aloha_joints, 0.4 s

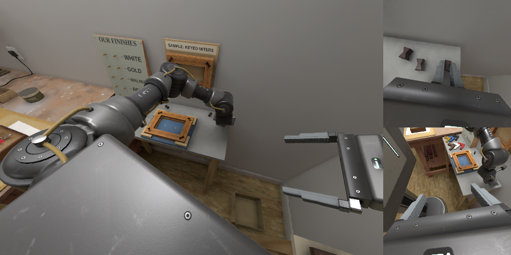R joints 128 49 -113 144 -20 15 -86, 326 -75 343, -8 79 -61, 97 20 14, 110. L joints 82 18 -110 86 -57 -48 -16, 669 167 21, 66 13 -74, 19 -98 0, 15. Torso joints 779. Camera 113 42 609, 52 35 -78, 55 -83 0
[1.433, 0.310, -1.919, 1.500, -0.987, -0.831, -0.277, 0.13, 2.239, 0.858, -1.976, 2.509, -0.343, 0.254, -1.504, 1.00, 0.779]

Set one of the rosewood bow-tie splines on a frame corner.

[1.462, 0.319, -1.886, 1.538, -1.068, -0.825, -0.223, 0.00, 2.239, 0.859, -1.976, 2.511, -0.343, 0.254, -1.504, 1.00, 0.779]
